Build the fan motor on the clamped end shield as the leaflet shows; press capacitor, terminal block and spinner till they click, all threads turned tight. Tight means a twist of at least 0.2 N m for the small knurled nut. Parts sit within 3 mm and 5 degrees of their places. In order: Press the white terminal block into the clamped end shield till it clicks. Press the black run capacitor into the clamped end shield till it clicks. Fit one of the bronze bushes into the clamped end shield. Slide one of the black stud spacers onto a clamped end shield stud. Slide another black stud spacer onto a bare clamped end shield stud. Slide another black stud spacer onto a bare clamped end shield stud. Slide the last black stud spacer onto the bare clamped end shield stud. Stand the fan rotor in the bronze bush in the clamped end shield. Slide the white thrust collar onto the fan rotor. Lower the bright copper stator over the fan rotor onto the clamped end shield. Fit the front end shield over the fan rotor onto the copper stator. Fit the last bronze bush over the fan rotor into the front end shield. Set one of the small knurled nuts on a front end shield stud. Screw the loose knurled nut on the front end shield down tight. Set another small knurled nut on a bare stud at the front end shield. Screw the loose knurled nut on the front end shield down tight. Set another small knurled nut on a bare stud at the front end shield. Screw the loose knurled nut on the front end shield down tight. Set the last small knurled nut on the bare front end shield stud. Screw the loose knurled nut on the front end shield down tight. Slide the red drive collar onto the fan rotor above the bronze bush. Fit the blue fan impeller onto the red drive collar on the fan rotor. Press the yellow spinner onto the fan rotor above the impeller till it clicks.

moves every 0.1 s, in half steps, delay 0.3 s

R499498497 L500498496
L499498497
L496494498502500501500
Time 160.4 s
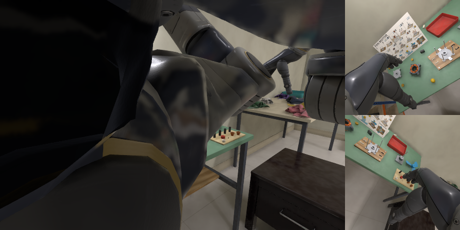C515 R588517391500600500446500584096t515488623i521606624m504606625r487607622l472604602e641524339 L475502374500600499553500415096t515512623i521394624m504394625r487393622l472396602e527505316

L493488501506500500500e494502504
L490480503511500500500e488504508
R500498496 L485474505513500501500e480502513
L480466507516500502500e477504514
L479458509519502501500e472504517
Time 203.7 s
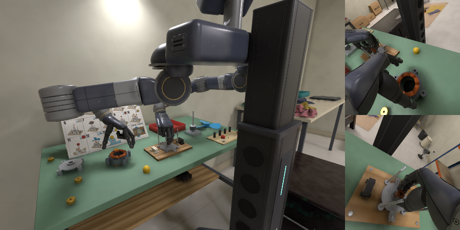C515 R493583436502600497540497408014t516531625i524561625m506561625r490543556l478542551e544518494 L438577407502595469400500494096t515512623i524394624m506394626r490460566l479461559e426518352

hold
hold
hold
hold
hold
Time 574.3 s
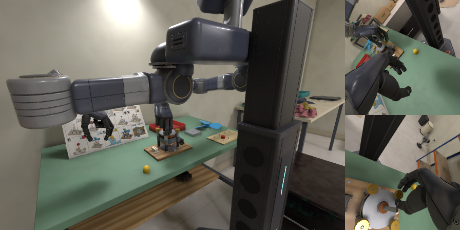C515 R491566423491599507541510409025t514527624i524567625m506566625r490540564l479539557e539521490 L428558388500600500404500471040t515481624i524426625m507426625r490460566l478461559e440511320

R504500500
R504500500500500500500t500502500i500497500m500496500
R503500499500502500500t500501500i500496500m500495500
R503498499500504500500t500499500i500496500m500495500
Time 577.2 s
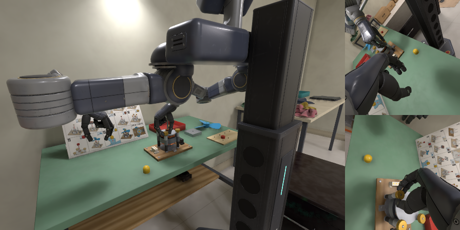C515 R490568424510599506401510492017t514528624i524560625m507560625r490543556l478542551e546535490 L428559388500600500404500471040t515481624i524426625m507426625r490460566l478461559e440511320

Rt503518495m499489495
Ri499493498
Rt502510498i499496499m500494498
R503496497500498500500t500501500i500499500m500499500
R503494497500474500500t500498500i500501500m500501500
R504490495500432500500t500498500i500503500m500503500e533482526
R505488498500404500500t500498500e538432544
R504492500500400500500e527414539
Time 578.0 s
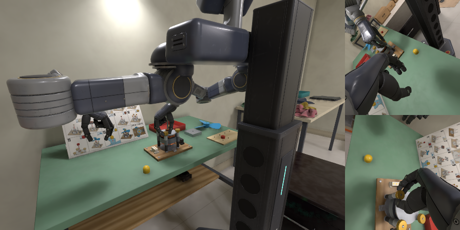C515 R490568424510599506401511491018t514527624i524560625m506560626r490543556l478542551e546535490 L428559388500600500404500471040t515481624i524426625m507426625r490460566l478461559e440511320

R504496502500404500500t500500499e509458515
R504498500498404499500t500502500i500502500m500503500r500498502l500498502
R504500500498400499500i500503500r500497504l500499503
R504500500498394499500t501502500m501502499r500498506l501497504e460510477
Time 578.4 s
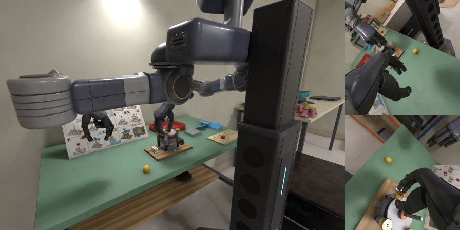C515 R490566423505599512425511435023t514525624i524563625m506563626r490543556l478542551e552524497 L428558388500600500404500471040t515481624i524426625m507426625r490460566l478461559e440511320

R506500500500388500500r500499504l501499505
R506502502499384502500e435494458
R504508502500384500500r500500502l500501503
R504510502500410500500r500500502l500500502
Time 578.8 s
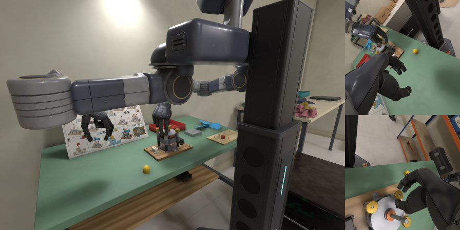C515 R490566423497599511490511401024t514526624i524566625m506566626r490540560l478540554e547525494 L428559388500600500404500471040t515481624i524426625m507426625r490460566l478461559e440511320

R504506500500456500500r500500502
Rr500500502
hold
hold
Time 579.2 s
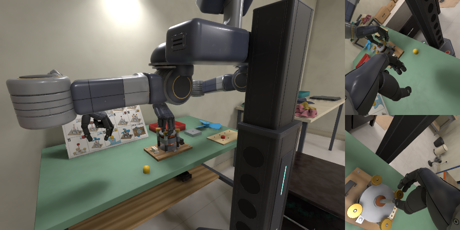C515 R490567423489599504564510424024t515527624i524566625m507566625r490540563l478540559e535524485 L428559388500600500404500471040t515481624i524426625m507426625r490460566l478461559e440511320

hold
Rt500501501
R502500501
Rt499502500
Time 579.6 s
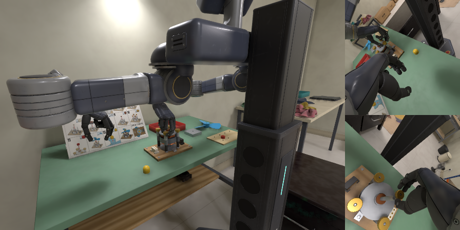C515 R491568423489599504568510427024t515526624i524566625m507566625r490540565l478539559e534524484 L428558388500600500404500471040t515481624i524426625m507426625r490460566l478461559e440511320

R502500501
Rt500501499
hold
Ri500496500m500497500r500500501
R503500499500502500500i500495500m500496500
R503500499500504500500t500499500i500495500m500496500e501492503
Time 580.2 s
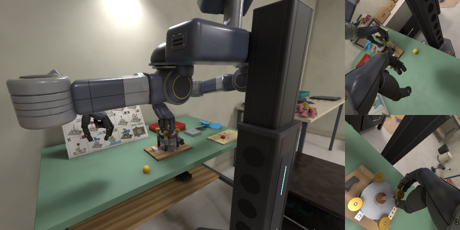C515 R490568423489599504568510427023t515528624i524566625m507566625r490540565l478539559e534524484 L428558388500600500404500471040t515481624i524426625m507426625r490460566l478461559e440511320

R502498501500504500500i499500500m500496500e501494503
R502498501500506500500m500496500e503498503
R502500501500506500500t500502500i499497499m500499500
R502500501501512503500t501508498i500493498m500497498r500500498l500500499
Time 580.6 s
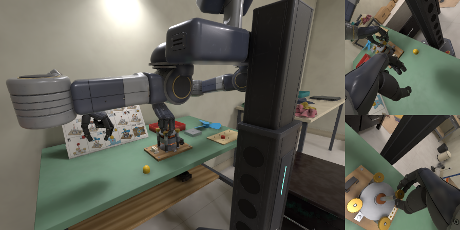C515 R491568423490599504566510426021t515527624i524563626m507562625r490540566l478539559e534524485 L428558388500600500404500471040t515481624i524426625m507426625r490460566l478461559e440511320

R500500500501552503500t501509498r500500497l501500497
R501498498500594500500t501510498i499493498m499496498e555514540
R501498498500612500500t502511498i498492498r500500497l501501497
R500498500500614500500t503513496i498491497m499495498r500500497e562502538
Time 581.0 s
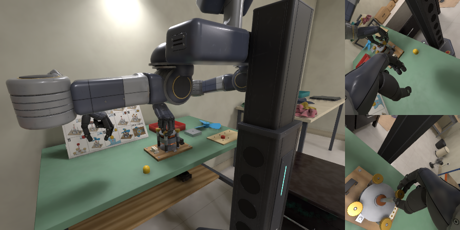C515 R490568423489599506558511419018t515528624i524563625m507560625r490540565l478539559e535524486 L428559388500600500404500471040t515481624i524426625m507426625r490460566l478461559e440511320

R501498498499608502500t503514496i498490497m500494498l500500498
R501498498499602502500t504517494i498488496m500493497r500500497l500500498e537482521
R501498498499598502500t504517495l500500498e523498512
R501498498499596502500m500494498r500501497l500501498e506550490
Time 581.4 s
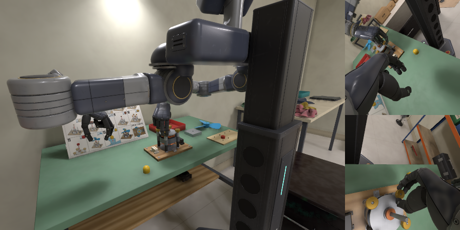C515 R490568423498599512480511403016t514530624i524562625m506560624r490540561l479540555e548526494 L428558388500600500404500471040t515481624i524426625m507426625r490460566l478461559e440511320

R501498498500598500500m500495498l500501498e485590464
R500498500500604500500
R500498500500596500500r499501499l500501499
R501498498500556500500
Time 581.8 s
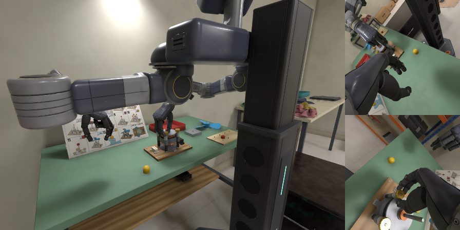C515 R490568424505599511419511442016t513529624i524561625m506559624r491541558l479540552e553529496 L428559388500600500404500471040t515481624i524426625m507426625r490460566l478461559e440511320

Rt506518495r499501499
R502498496502502501500
hold
Rt507519494r500501499
